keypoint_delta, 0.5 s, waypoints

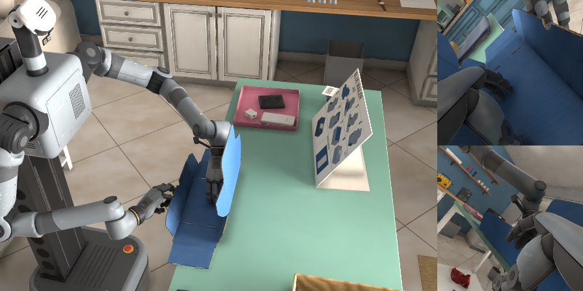R -202 1179 1125, 49 69 52, 47 -72 51, 60, tips 17 8 124, 27 85 125, 6 83 125, -13 41 67. L -31 1187 1177, 8 100 -2, 15 1 99, 82, tips 17 3 123, 28 -96 124, 6 -95 124, -13 -40 67. Base. Camera 1985, -1 64 77, 100 2 0

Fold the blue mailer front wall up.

R593446497406530417444594450t499499500i500500500m500502500r500500500 L501519505496501481499498511t499487501i500505501m500500500r500500500 B500500500
